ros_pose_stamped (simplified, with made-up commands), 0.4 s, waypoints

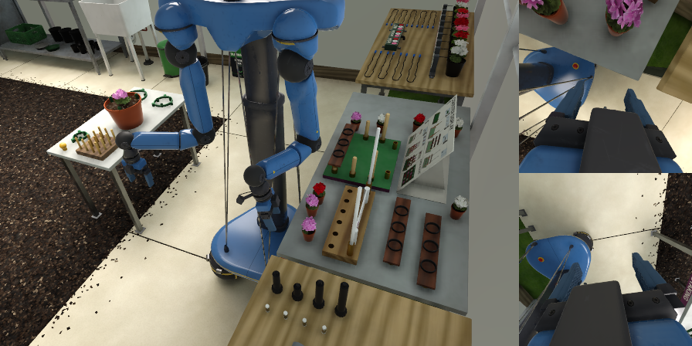R 266 -451 66, 0 0 -100, 0 -100 0, 94. L 289 199 82, -5 24 -97, 98 19 -1, 75. Base. Camera 1089 573 1097, -67 -35 -66, -40 91 -8
right_pose: {position: {x: 0.2662, y: -0.4507, z: 0.0660}, orientation: {x: -1.000, y: 0.000, z: 0.000, w: 0.000}}
right_gripper: {position: 0.0940}
left_pose: {position: {x: 0.2894, y: 0.1991, z: 0.0822}, orientation: {x: -0.631, y: -0.766, z: -0.077, w: 0.100}}
left_gripper: {position: 0.0755}
base: {forward: 0.0000, left: 0.0000, turn_left: 0.000}

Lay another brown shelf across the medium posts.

right_pose: {position: {x: 0.2661, y: -0.4507, z: 0.0659}, orientation: {x: -1.000, y: 0.000, z: 0.000, w: 0.000}}
left_pose: {position: {x: 0.2754, y: 0.3368, z: 0.1287}, orientation: {x: -0.567, y: -0.805, z: -0.099, w: 0.144}}
base: {forward: -0.0002, left: 0.0002, turn_left: 0.000}
